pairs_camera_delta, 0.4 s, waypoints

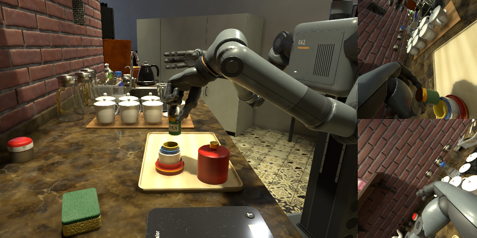R 6 -226 879, -55 24 -80, -83 -7 56, 96, tips 17 -13 122, 29 106 124, 6 107 125, -18 107 121. L -11 -11 645, -40 91 9, 59 33 -74, 16, tips 16 -24 123, 25 -67 125, 6 -45 63, -14 -43 56. Camera 327, 2 -96 -29

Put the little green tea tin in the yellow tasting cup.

R: position x=+0 y=+0 z=+0 | L: position x=-12 y=+16 z=-20 rotation rx=+0.0 ry=-1.0 rz=-0.1 grip=-15 thumb thumb_x=+2 thumb_y=-13 thumb_z=-3 index index_x=-1 index_y=+13 index_z=-3 middle middle_x=+0 middle_y=+0 middle_z=+0 ring ring_x=+0 ring_y=+0 ring_z=+0
